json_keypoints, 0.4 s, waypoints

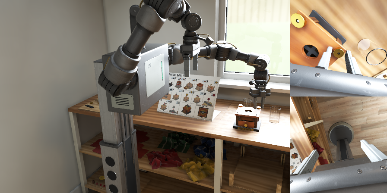R 317 -19 468, 0 0 -100, 0 -100 0, 110. L 568 553 112, 0 0 -100, 88 47 0, 35. Base. Camera 661 -1127 755, -44 84 -33, 89 44 -6
{"right": {"points": [316.9, -19.0, 588.3, 316.8, 46.0, 468.3, 316.8, -84.0, 468.3]}, "left": {"points": [568.2, 553.7, 232.3, 592.1, 566.4, 112.3, 543.8, 540.5, 112.4]}, "base": [0.0, 0.0, 0.000]}

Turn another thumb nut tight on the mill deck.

{"right": {"points": [316.6, -19.1, 588.2, 316.6, 45.9, 468.2, 316.5, -84.1, 468.2]}, "left": {"points": [568.3, 554.0, 232.2, 576.9, 558.5, 112.2, 559.3, 549.0, 112.3]}}
